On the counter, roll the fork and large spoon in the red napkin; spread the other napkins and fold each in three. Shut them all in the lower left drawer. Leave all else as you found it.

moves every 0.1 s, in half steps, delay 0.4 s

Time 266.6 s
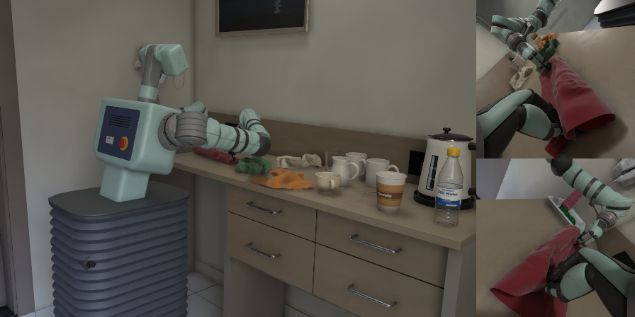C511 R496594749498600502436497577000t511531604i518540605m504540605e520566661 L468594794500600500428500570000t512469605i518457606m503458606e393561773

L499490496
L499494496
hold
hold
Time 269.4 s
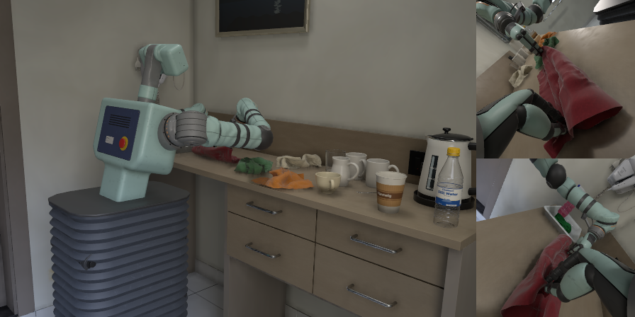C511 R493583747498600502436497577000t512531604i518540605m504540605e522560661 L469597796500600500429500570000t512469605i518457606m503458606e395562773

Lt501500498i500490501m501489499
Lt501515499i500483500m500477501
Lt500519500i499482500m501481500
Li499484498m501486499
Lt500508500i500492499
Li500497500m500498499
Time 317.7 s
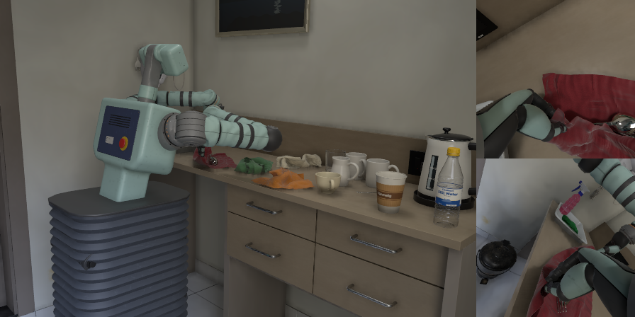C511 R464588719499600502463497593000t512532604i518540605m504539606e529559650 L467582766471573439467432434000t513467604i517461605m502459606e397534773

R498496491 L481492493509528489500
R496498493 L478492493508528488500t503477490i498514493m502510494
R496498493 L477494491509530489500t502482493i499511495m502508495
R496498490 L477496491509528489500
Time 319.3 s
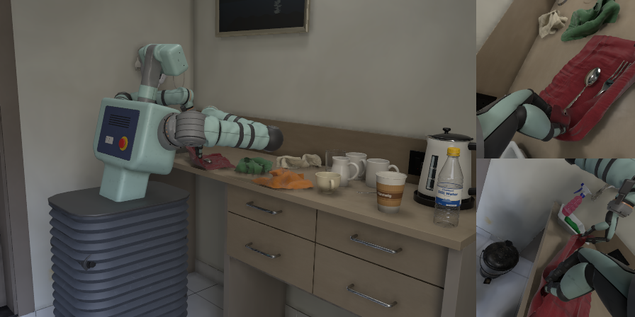C511 R462588713499600502463497593000t512532604i518540605m504539606e530559648 L450580763470595492408469476000t511467604i516461604m505459606e370538774

R495502488 L473508487501528486500t502484493i497511495
R495502488 L473508487501528486500t502481492i498513494m500508495
R495502488 L473510487500528484500t502483493i500512494m499507496
R494504487 L470514484498528486500t502481492i499513494m500508496
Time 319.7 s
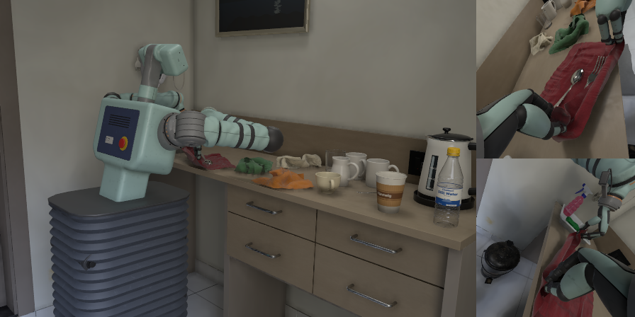C511 R461589711499600502463497593000t512532604i518540605m504539606e530559647 L443583760483599498401483500000t513466605i518460605m505461606e355538770

R494506487 L469516482497528487500t503478491i499515493m502508496
R494508484i497482490 L467518481495530488500t503476489i499516492m502509495
R494508481 L467520481495530491500t504473487i499518491m501509494
R494508484 L470518481495526491500t504472486i498518490m502509494
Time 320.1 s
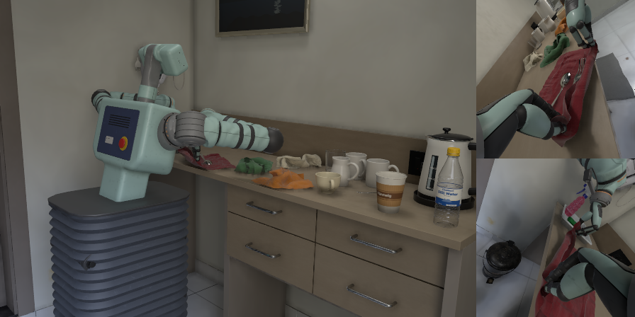C511 R460590709498600502463497593000t512532604i518540605m504539606e530560647 L438586758493600501402493518000t512466605i517460605m502461606e347535766

R494508487 L473514484496522493500
R495506488 L478512487498518494500
R496502490 L482510489498514494500
R499500493 L487506491497510497500
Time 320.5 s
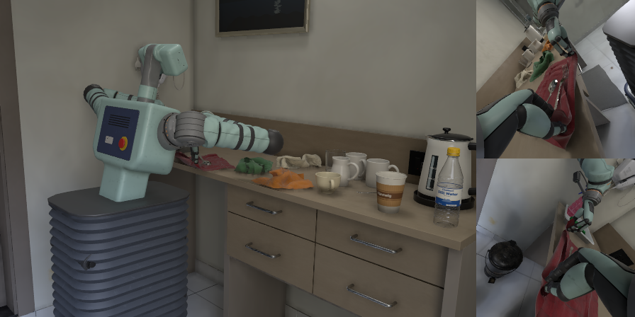C511 R458593706498600503463497593000t512532604i518540605m504539606e530562646 L431591754503600498409504541000t513466605i518460605m504462606e340528760

R500500494 L492502494499506498500
L495498497500504500500
hold
hold
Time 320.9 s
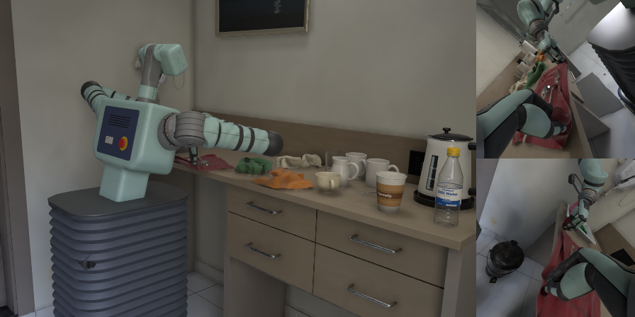C511 R457594705499600503463497593000t512532604i518540605m504539606e530563646 L428594751507600496414508551000t513466605i518461605m503462606e338526758

R499498496t504527488i497482491
Rt503517493i498491496m500497497
Rt501498499i500509501m499515501
Rt501484500i500520501m500519499
Rt501481500i502522499m500521499 Lt503476488i497516492m501508495
Ri501519499m500515499 Lt502483493i498511495m501505497
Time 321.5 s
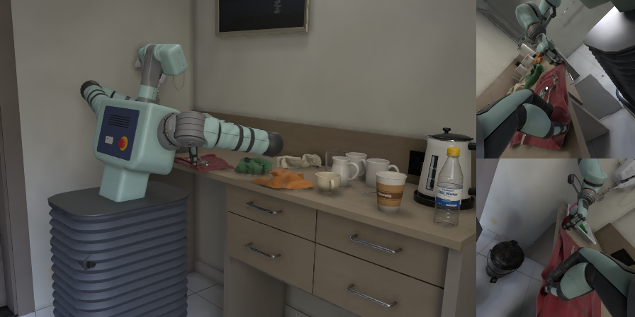C511 R457595705499600502463497593000t512532604i518540605m504540606e530563646 L427594751507600496415508552000t513466605i518461605m503462606e338525758

Rt500492500i500509499 Lt501486495i498509496m501504498
Rt500498500m500503500
hold
Ri500499500
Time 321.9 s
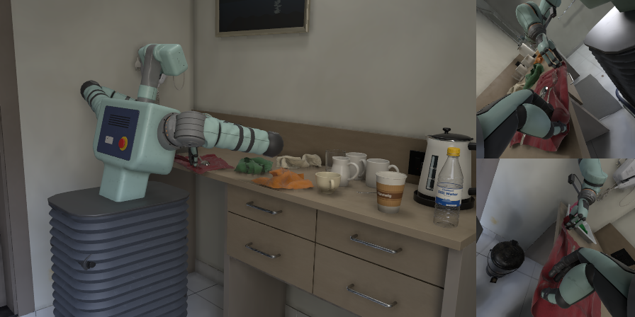C511 R457595704499600502463497593027t512519604i518559605m504559605e530563646 L427594751507600496415508552000t513466605i518461605m504462605e338525758

hold
hold
hold
hold
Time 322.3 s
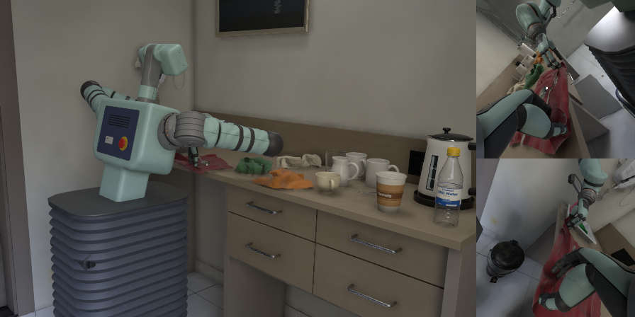C511 R457595704499600502463497593037t512514604i518564605m503564605e530563646 L427594751507600496415508552000t513468605i515460604m504464605e338525758

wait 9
R500488497t500501500
R502476499t501506500i500497500m500498500
R506464500t500502500i500499500
R512458505t500505500i500497500m500498500
R523462512t500499500i500500501
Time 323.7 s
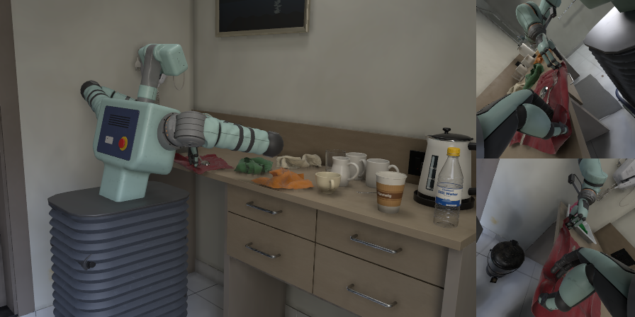C511 R457594704499600502463497593037t512515604i518564605m503564605e530563646 L427594751507600496415508552000t513469606i515461604m504464605e338525758

R534472515500498500500
R545482519i500501500e509502477
R551488522502498499500e510510475
R552492524502496499500
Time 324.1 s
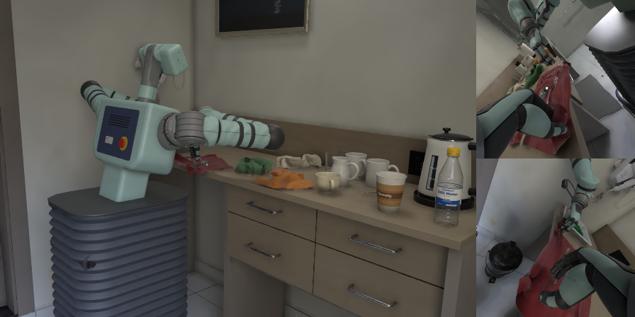C511 R459587706499600502463497593031t513518604i518561605m503562605e531557646 L427594751507600496415508552000t513469606i515461604m504464605e338525758

R552494524
R549500523
R548510522500500500500
R547518523
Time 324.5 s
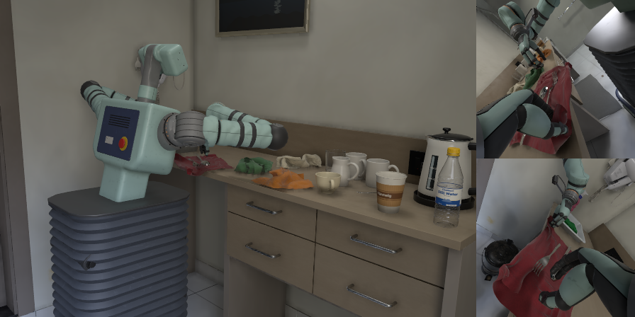C511 R471584712499600502461497592033t513517604i518562605m503562605e534556640 L427594751507600496415508552000t513469606i515461604m504464605e338525758

R545522525
R544526523
R540524521
R529516515
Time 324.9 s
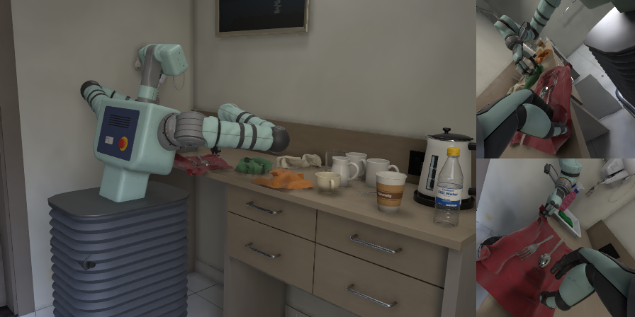C511 R481586717499600502460498592033t513517604i518562605m503562605e535558638 L427594751507600496415508552000t513469606i515461604m504464605e338525758

R518508508
R508502503
hold
R500498497
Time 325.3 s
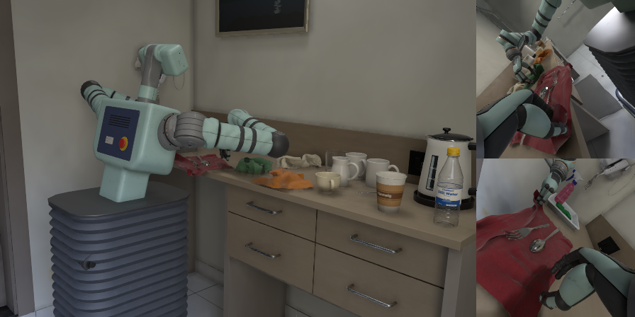C511 R490591722498600502460498592033t513517604i518562605m503562605e534562637 L427594751507600496415508552000t513469606i515461604m504464605e338525758

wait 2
R497502497
R497508497
R497512497
R499516496
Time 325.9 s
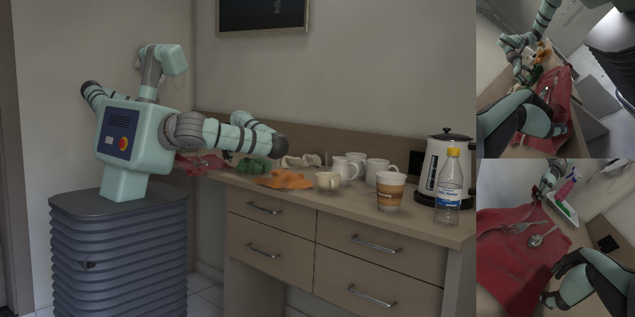C511 R492592723499600502460497592033t513517604i518562605m503562605e534563637 L427594751507600496415508552000t513469606i515461604m504464605e338525758

R499516496
R497516497
R497514497
R497512497
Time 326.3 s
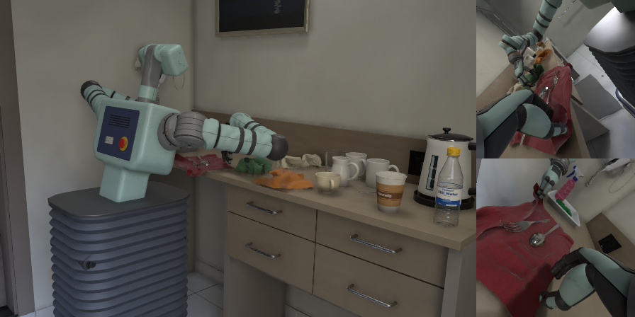C511 R491596723499600502460497592033t513517604i518562605m503562605e534565636 L427594751507600496415508552000t513469606i515461604m504464605e338525758

hold
hold
hold
Rt501500501
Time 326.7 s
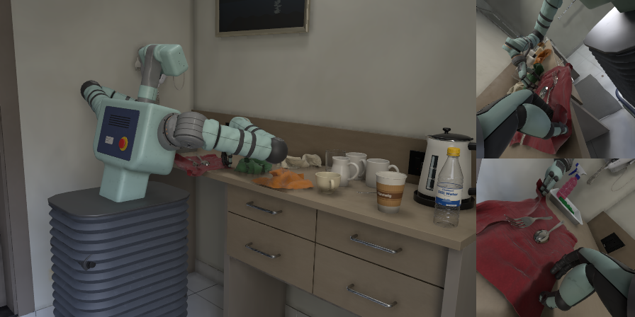C511 R491599723499600502460497592033t512517604i518562605m503562605e533567636 L427594751507600496415508552000t513469606i515461604m504464605e338525758

Rt501502501i500498500m500497500
Rt501504501i500496500m500495500
R500506497i500496500
Rt501505500i500496500m500495500
Rt501506500i500496500m500495500
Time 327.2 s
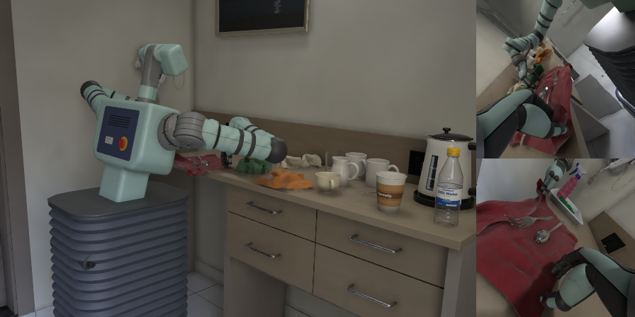C511 R491599723499600502460498592033t512517604i518562605m503562605e533567636 L427594751507600496415508552000t513469606i515461604m504464605e338525758

Rt501506500i500496500m500495500
Rt501506500i500496500m500495500
Rt501507500i500496500m500495500
Rt501507499i500496500m500495500
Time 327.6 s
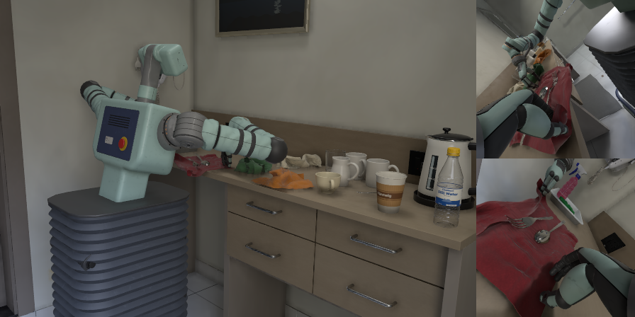C511 R491599723499600502460498592027t512518605i518558605m503557605e533567636 L427594751507600496415508552000t513469606i515461604m504464605e338525758

Rt501508499i500496500m500495500
Rt501507499i500496500m500495500
Ri500495500m500495500
Rt501505500i500495500m500495500
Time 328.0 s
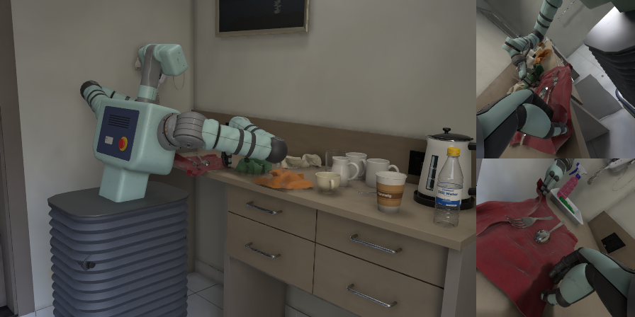C511 R491599723499600502460498592017t512522605i518553605m503550605e533567636 L427594751507600496415508552000t513469606i515461604m504464605e338526758

Ri500495500m500495500
Rt501505500i500495500m500494500
Rt501506500i500495500
Rt501501500i500494499m500499500
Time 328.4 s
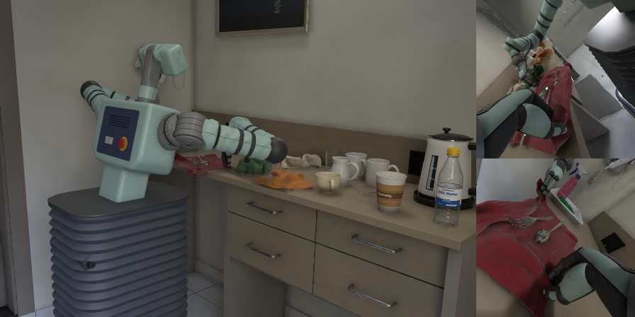C511 R491599723499600502460498592007t512527604i518549605m503545605e533567636 L427594751507600496415508552000t513469606i515461604m504464605e338526758

Ri500494498m500500499
Rt501513496i499493497m501494497
Rt502522491i498488494m501491495
Rt503530486i498484491m501488494
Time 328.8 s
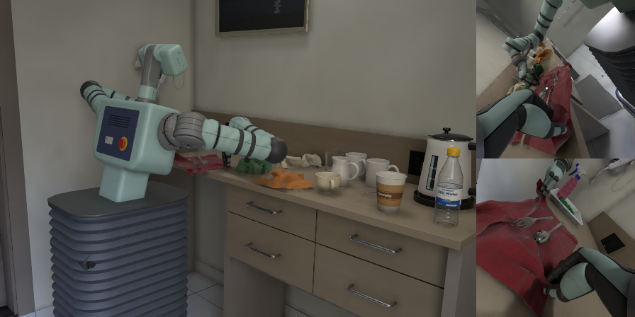C511 R491599723499600502460497592001t513529605i518544606m503541606e533567636 L427594751507600496415508552000t513469606i515461604m504464605e338525758

Ri498484492
R500506497
Rt503528487
hold
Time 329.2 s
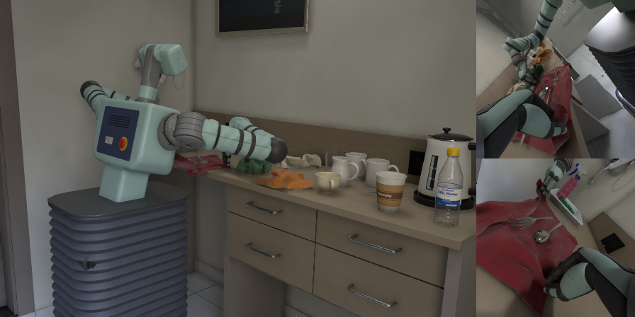C511 R491599723499600502460497592000t513530605i519540605m504541606e533567636 L427594751507600496415508552000t513469606i515461604m504464605e338525758

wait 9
R502504499
R504500502
R507496505
R508490509500498500500 L497498497
R510488515i499483491 L496498498
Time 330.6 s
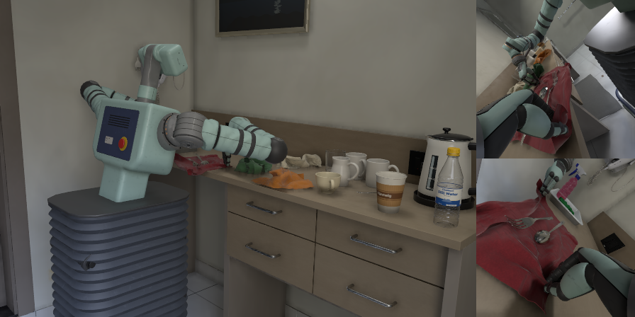C511 R491599723499600503460497592000t512531605i517540605m503540606e533567636 L427594751507600496415508552000t513469606i515461604m504464605e338525758

R511492519500496500500 L494498500
R514494522500494500500 L494498502
R515496524503494500500 L494498502
R515498524503496500500 L496498501
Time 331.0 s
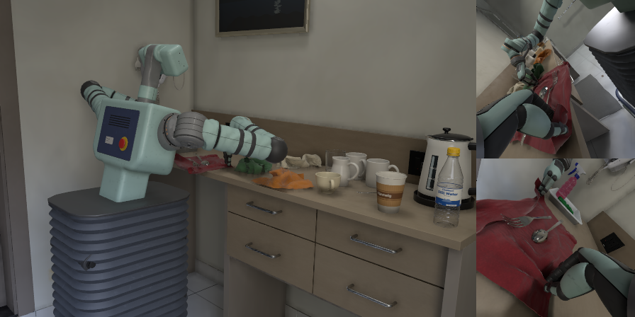C511 R492598725499600502459498591000t513532604i517540605m504538605e533566638 L427594751507600496415508552000t513469606i515461604m504464605e338525757

R515498524500496500500 L496500501
R512496524500496500500 L494500502
R512496524502496499500 L495498504
R515496524502496499500 L495498504
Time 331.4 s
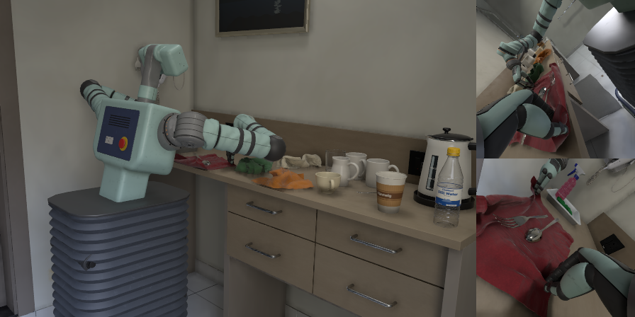C511 R495597730498600503456497590000t513532604i517540605m504538605e531566642 L426594752507600496415508552000t513469606i515461604m505464605e338524757

R515498524500494500500 L494498502
R515498524500494500500 L495500504
R515498524502496499500 L497500505500502500500
R514498522502496499500 L497500505
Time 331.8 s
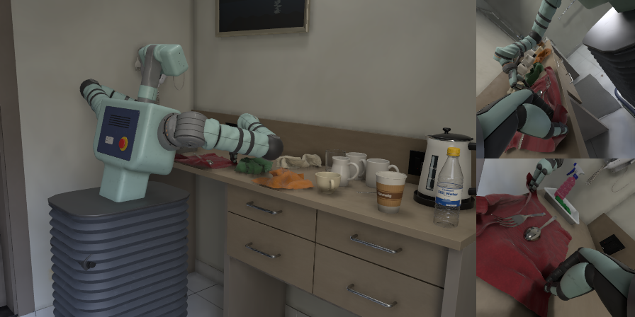C511 R499597736498600502453497588000t513532604i517540605m504538605e529566647 L425594753507600495415508552000t513469606i515461604m505464605e338524757

R514496522502494499500 L497500505500502500500
R517496522500494500500 L498500507500504500500
R517498522500494500500 L498500507
R515498524502494499500 L498500507500502500500
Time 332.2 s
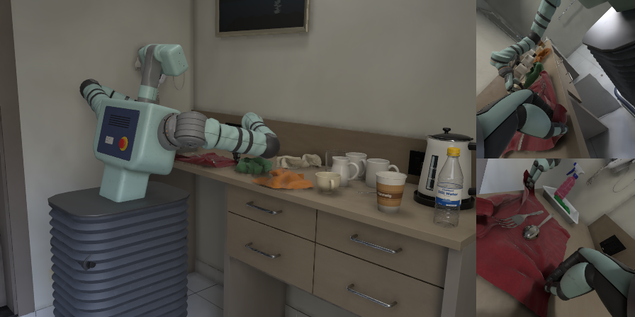C511 R502597742498600502450497586000t513532604i517540605m504538605e527565651 L425595755507600495416508553000t513469606i515461604m505464605e338524757

R517496522502494499500 L498500507501502502500t501481492i501510495m500504497
R514496519 L498500507501504502500t501478491i501512494m500505497
R512498516500496500500 L497498505t501476489i500514493m499506496
R509498511 L497498503t501473488i497514493m499507496
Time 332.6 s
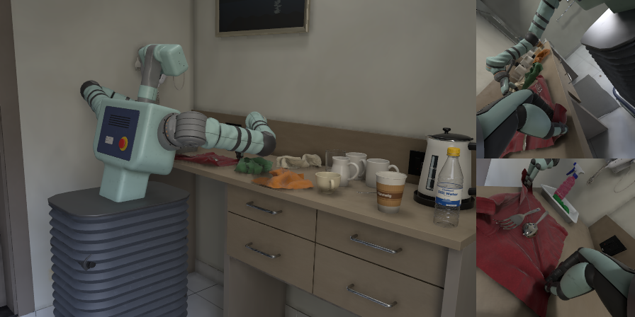C511 R505597747498600502446497584000t513532604i517540605m504538605e524565656 L424596757507600495417509555000t513469606i515461604m505464605e338525757

R507496505502498499500t503526487 Lt501471486i497516491m498508495
Ri498482491 Lt502470485i497517491
hold
hold
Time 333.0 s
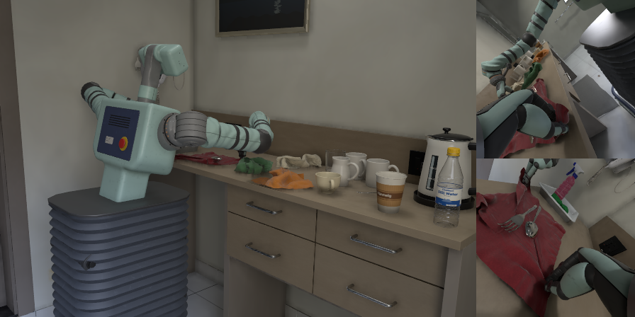C511 R508597753498600502442497581000t513534604i517541605m503538605e520563663 L424596759507600495418508556000t515469605i518461604m506463605e339527758

Lm500507495
hold
hold
hold
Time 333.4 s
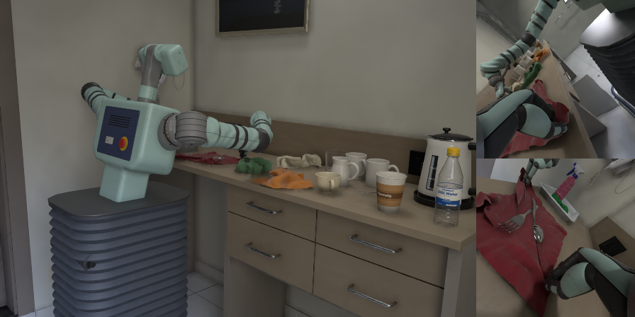C511 R509597754498600502442497581000t513534604i518542605m504538605e520563663 L424596759507600495418508556000t514468605i518462604m504464604e339527758

hold
Lt502476488i498512493m500503497
Lt500494496i500495501m499489501
Lt499515500i501480502m499474503
Lt499521500i500478501m500474502
Lt499523500i499479499m501480499
Lt500512500i499487499m501490499
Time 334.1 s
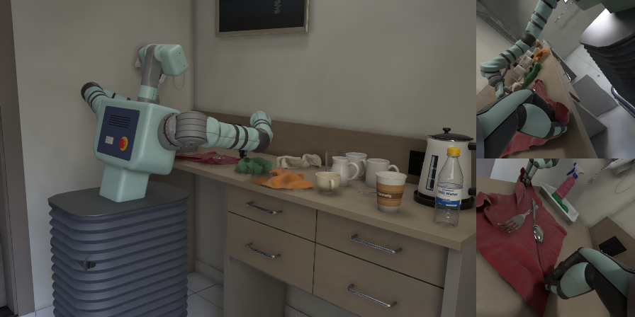C511 R509597754498600502442497581000t513534604i518541605m504537605e520563663 L424596759507600495418508556000t514467605i518461604m504464604e339527758

Lt500504500i500494499m500496499
Li500498500m500499500
hold
hold
